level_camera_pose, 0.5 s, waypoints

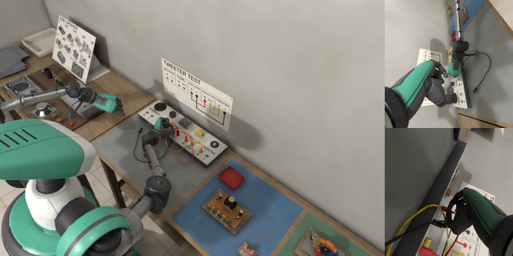R -92 1076 1015, 83 32 45, -48 0 88, 0, tips 16 36 106, 18 57 110, 7 45 63, -10 43 56, -22 41 51. L -337 919 948, 28 86 43, -91 9 40, 16, tips 17 -25 107, 17 -69 107, 6 -43 74, -10 -40 66, -21 -39 59. Base. Camera 1940, 0 73 68, 100 -1 0
R477769504583532545452500588000t500500500i500500500m500500500r500500500l500500500 L416730487528586543409509540016t500500500i500500500m500500500r500500500l500500500 B500500500

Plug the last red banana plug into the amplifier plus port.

R477772504583533545452500588000t505527481i507472476r500500501l501500502 Lt500501500m500500499l500500499 B500501500
